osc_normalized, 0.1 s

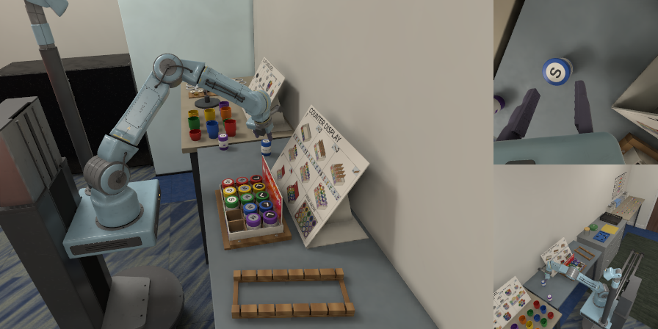R 655 180 97, 30 29 -91, 71 -70 1, 53. Base. Camera 388 -971 694, 12 84 -52, 98 -17 -4

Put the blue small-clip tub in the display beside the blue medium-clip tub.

[0.008, 0.018, -0.002, 0.000, 0.000, 0.000, -0.46, 0.000, 0.000, 0.000]
